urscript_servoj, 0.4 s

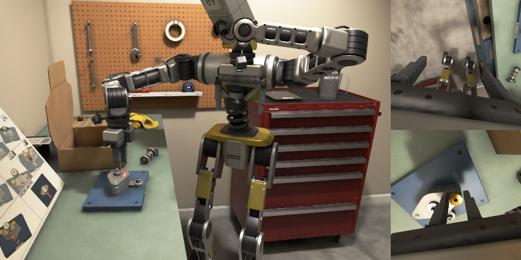R joints 72 44 -72 87 -103 94 -59, 499 -241 73, 0 0 -100, -99 -17 0, 30. L joints 114 33 -91 102 -68 97 -109, 402 103 267, 0 0 -100, 0 -100 0, 110. Torso joints 424. Base. Camera 1230 305 472, -88 -36 -31, -38 93 1
servoj([1.2597, 0.7653, -1.2590, 1.5245, -1.7997, 1.6493, -1.0228]) # right
rq_move(185) # right
servoj([1.9901, 0.5674, -1.5964, 1.7801, -1.1825, 1.6912, -1.9084]) # left
rq_move(0) # left
set_torso([0.424])
set_base([0.000, 0.000, 0.0000])

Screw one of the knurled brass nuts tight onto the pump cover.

servoj([1.2932, 0.7717, -1.3093, 1.5222, -1.7718, 1.6251, -1.9334]) # right
set_base([0.000, 0.000, 0.0002])
